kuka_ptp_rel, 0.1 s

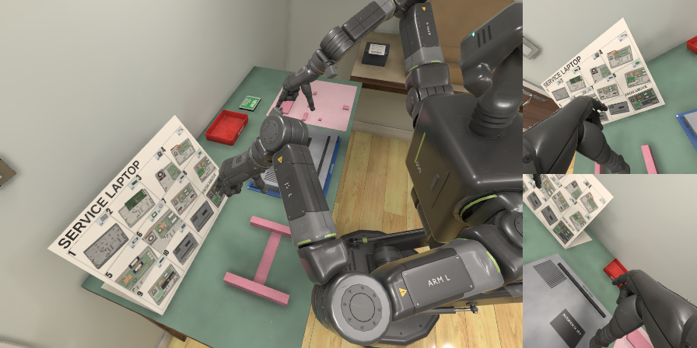R joints -1 126 23 128 92 -52 59, 442 -273 183, 0 0 -100, 100 0 0, 72, tips 15 -12 123, 15 106 124, 6 44 75, -10 40 67, -22 39 60. L joints 100 25 -68 96 58 -97 63, 577 71 176, 0 0 -100, -100 0 0, 72, tips 15 12 123, 15 -106 124, 6 -44 74, -10 -40 67, -21 -39 60. Torso joints 182. Base. Camera 474 468 697, 8 -65 -76, -100 -8 -3

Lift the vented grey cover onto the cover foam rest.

R: PTP_REL {A1 0.36, A2 -0.16, A3 -0.09, A4 0.26, A5 -0.03, A6 -0.16, A7 0.08}
R: GRIP(71.6)
L: PTP_REL {A1 0.05, A2 0.08, A3 0.06, A4 0.34, A5 0.04, A6 -0.17, A7 0.19}
L: GRIP(71.6)
SET_base({forward -13.6, left -9.0, turn_left 0.84})
